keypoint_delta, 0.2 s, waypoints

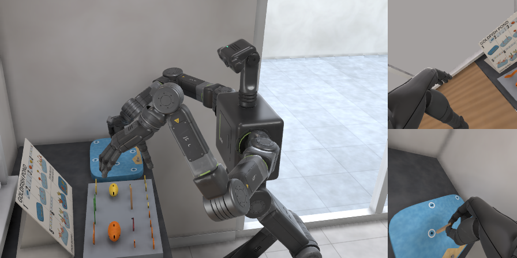R -320 938 1689, -3 100 3, -71 -4 70, 0, tips 15 38 123, 16 55 124, 6 45 62, -10 43 56, -22 42 51. L -154 607 955, 0 100 0, 98 0 20, 96, tips 15 12 123, 21 -106 124, 4 -106 125, -13 -107 122, -28 -104 102. Base. Camera 1089, 1 46 89, 100 -3 0

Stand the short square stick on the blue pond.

R499530504499500499499500500t502508497i501493497m500500500r500500500l501499501 L500500500 B500500500
